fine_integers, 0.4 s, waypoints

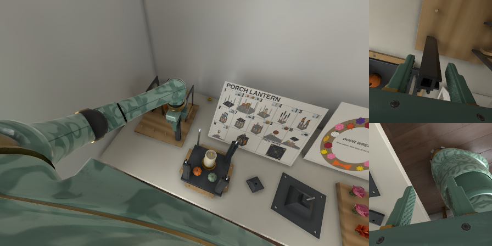R 123 -313 160, 1 -1 -100, -99 12 -1, 48. L 460 225 148, -2 -1 -100, 100 6 -2, 48. Base. Head 24 55. Camera 92 29 755, 52 23 -82, 40 -92 0
12296,-31294,15956,-20789,23523,-161,4816,45951,22545,14759,-21544,-22768,252,4775,0,0,0,4127,9644

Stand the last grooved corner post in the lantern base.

12275,-31290,15960,-20787,23523,-164,4816,45962,22536,14201,-21570,-22794,152,4775,0,-5,-1,4133,9625
